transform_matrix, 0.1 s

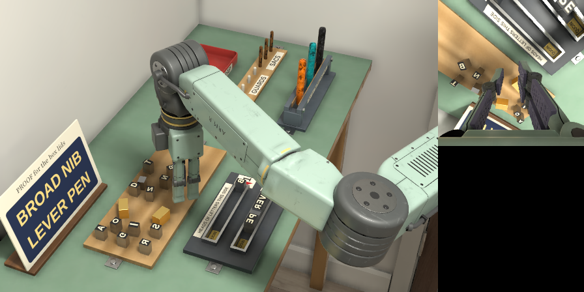R 713 -54 871, 0 -4 -100, -20 98 -4, 24. Base. Camera 753 870 1685, -9 -78 -62, -99 10 1
matrix: -0.981 -0.196 0.001 0.713 -0.196 0.980 -0.036 -0.054 0.006 -0.035 -0.999 0.871; gripper: 0.024
base: 0.000 0.000 0.000

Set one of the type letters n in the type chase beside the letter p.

matrix: -0.984 0.177 0.003 0.760 0.177 0.984 -0.011 -0.083 -0.005 -0.011 -1.000 0.869
